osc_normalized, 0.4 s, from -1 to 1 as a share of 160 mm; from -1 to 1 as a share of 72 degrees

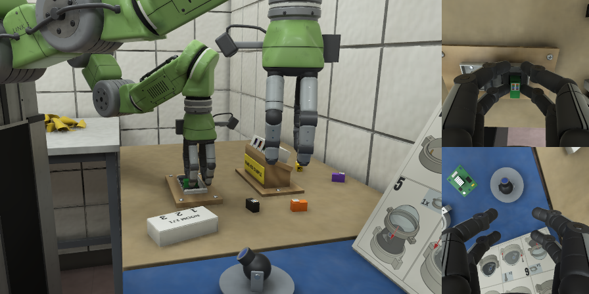R 549 -299 196, 0 0 -100, 0 100 0, 45, tips 18 -31 147, 18 30 147, -18 30 147, -18 -30 147. L 373 17 41, 0 1 -100, 39 -92 -1, 12, tips 18 14 146, 18 -14 146, -18 -14 146, -18 14 146. Base. Camera 526 -749 303, -13 96 -24, 99 14 1

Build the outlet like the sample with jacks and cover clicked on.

[0.000, 0.000, 0.000, 0.000, 0.000, 0.000, 0.29, 0.000, 0.000, 0.000, 0.000, 0.000, 0.000, 0.000, 0.000, 0.000, 0.000, 0.000, 0.000, -0.005, -0.003, -0.025, 0.000, 0.000, 0.000, 0.68, 0.000, 0.042, -0.002, 0.000, -0.036, -0.001, 0.000, -0.043, 0.004, 0.000, 0.042, -0.005, 0.000, 0.000, 0.000]
